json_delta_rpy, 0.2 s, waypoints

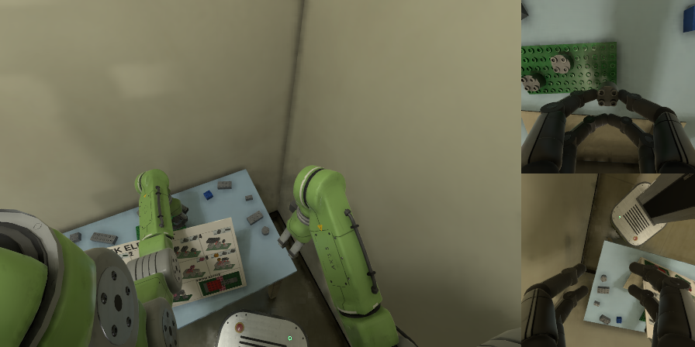R 349 -56 310, -1 0 -100, -77 63 1, 60, tips 18 -38 146, 18 37 147, -18 37 147, -18 -38 147. L 420 394 76, -8 -4 -100, 48 -88 0, 25, tips 19 19 146, 18 -21 146, -18 -5 141, -18 5 141. Base. Camera 111 10 932, 57 10 -82, 17 -99 0

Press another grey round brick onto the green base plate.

{"right": {"position": {"x": -5.6, "y": 2.3, "z": 2.2}, "rotation": {"roll": -0.1, "pitch": -0.2, "yaw": 0.0}, "thumb": {"thumb_x": 0.0, "thumb_y": -0.7, "thumb_z": 0.4}, "index": {"index_x": 0.0, "index_y": 0.2, "index_z": 0.1}, "middle": {"middle_x": 0.0, "middle_y": 0.2, "middle_z": 0.1}, "ring": {"ring_x": 0.0, "ring_y": -0.5, "ring_z": 0.0}}, "left": {"position": {"x": -4.5, "y": 1.7, "z": 1.3}, "rotation": {"roll": -0.1, "pitch": -0.2, "yaw": 0.0}, "grip": 0.08, "thumb": {"thumb_x": -0.1, "thumb_y": -26.1, "thumb_z": -12.0}, "index": {"index_x": 0.0, "index_y": 38.5, "index_z": -19.3}, "middle": {"middle_x": 0.0, "middle_y": 20.6, "middle_z": -11.8}, "ring": {"ring_x": 0.0, "ring_y": -21.1, "ring_z": -12.6}}}
